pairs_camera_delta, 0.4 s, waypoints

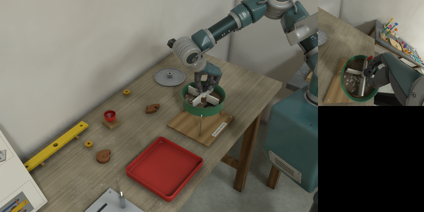R 164 -68 1246, 1 76 65, 82 -38 43, 21, tips 14 27 124, 24 65 125, 6 62 125, -10 42 57, -22 41 51. Base. Camera 935, -2 -76 -65

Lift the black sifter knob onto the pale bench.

position x=+0 y=-2 z=+1 rotation rx=-0.3 ry=-40.8 rz=-35.1 grip=-15 thumb thumb_x=+3 thumb_y=+23 thumb_z=-7 index index_x=-2 index_y=-12 index_z=-3 middle middle_x=+0 middle_y=-8 middle_z=-3 ring ring_x=-1 ring_y=+1 ring_z=-1 little little_x=+0 little_y=+1 little_z=-1 | base forward=+0 left=+0 turn_left=+0.0
